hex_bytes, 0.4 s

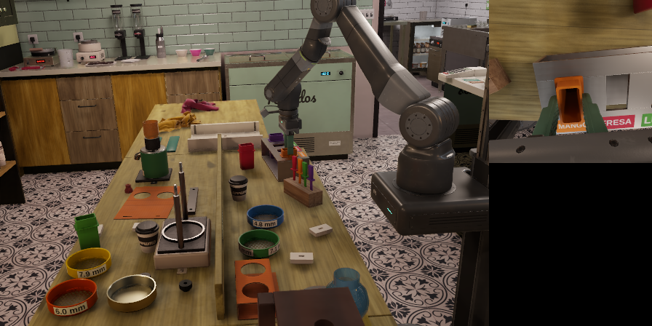R 138 553 1657, 0 100 0, -17 0 99, 29. Base. Camera 657, -1 34 94, 100 4 0

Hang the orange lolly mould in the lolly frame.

8047FC808800800800970800800800
